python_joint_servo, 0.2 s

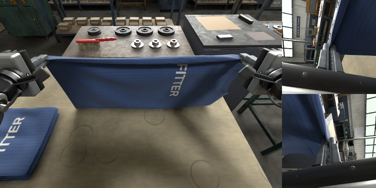R joints -7 43 9 135 -164 51 -58, 483 -324 1102, 98 -1 -21, 21 0 98, 4. L joints -4 32 9 137 -164 55 -68, 478 306 1101, 98 0 -21, -21 0 -98, 3. Torso joints 475. Base. Head 0 49. Camera 122 0 1345, 66 0 -75, 0 -100 0
right.servo_j([-0.114, 0.747, 0.154, 2.355, -2.863, 0.883, -1.016])
right.gripper.move(0.004)
left.servo_j([-0.076, 0.561, 0.156, 2.394, -2.866, 0.957, -1.189])
left.gripper.move(0.003)
torso.move(0.475)
base.move(0.000, 0.000, 0.000)
head.move(0.000, 0.850)

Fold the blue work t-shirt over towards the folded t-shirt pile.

right.servo_j([-0.120, 0.745, 0.159, 2.360, -2.866, 0.881, -1.015])
right.gripper.move(0.002)
left.servo_j([-0.082, 0.561, 0.160, 2.400, -2.868, 0.955, -1.188])
left.gripper.move(0.001)
base.move(-0.034, 0.000, 0.000)
